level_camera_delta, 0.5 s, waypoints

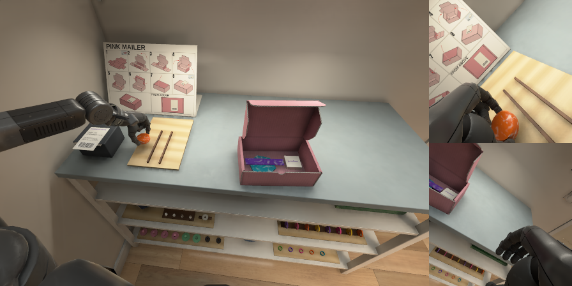R 443 359 130, 2 100 8, 22 -8 97, 44, tips 15 17 124, 21 77 126, 4 76 125, -12 77 122, -27 79 109. L -272 493 522, 0 100 0, -37 0 -93, 27, tips 15 -17 124, 14 -76 125, 7 -43 67, -10 -40 60, -21 -40 54. Base. Head 23 44. Camera 1411, -1 71 70, 100 1 0

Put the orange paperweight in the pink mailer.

R500500500500500500501t500500500m500500500r500500500l500500500 L501493500500500500485t501479496i503521495m500499496r499498497l500499498
